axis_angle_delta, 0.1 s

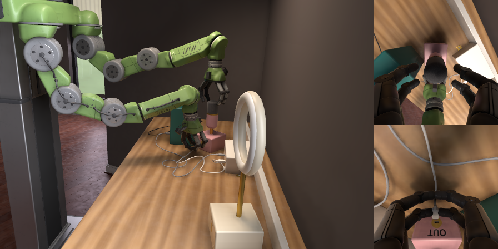R 602 39 784, 13 16 -98, -77 64 0, 0, tips 18 -6 132, 18 4 131, -18 11 130, -18 -13 130. L 671 123 985, 0 0 -100, 77 -64 0, 68, tips 18 42 144, 18 -42 144, -18 -42 144, -18 42 144. Base. Camera 648 -1212 1292, -6 95 -30, 100 8 4

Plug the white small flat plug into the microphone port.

right position: 0.0 0.0 0.0; thumb: 0.0 2.0 -1.8; index: 0.0 -2.8 -2.6; middle: 0.0 -2.7 -2.0; ring: 0.0 2.7 -2.0
left position: 0.0 0.1 -0.6; thumb: 0.0 0.0 0.0; index: 0.0 0.1 0.0; middle: 0.0 0.0 0.0; ring: 0.0 -0.1 0.0
base: 0.0 0.0 0.0
